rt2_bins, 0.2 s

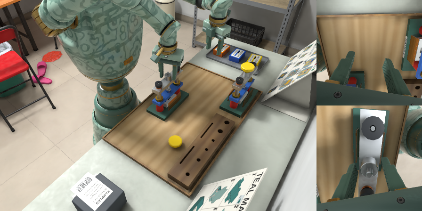R 387 -18 170, -1 0 -100, -96 -30 1, 43. L 457 224 190, 0 0 -100, 97 -24 0, 50. Base. Camera 870 -676 822, -45 54 -71, 79 61 -4

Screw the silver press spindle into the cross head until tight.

0 128 128 128 129 128 208 143 128 128 128 128 128 128 139 128 128 128
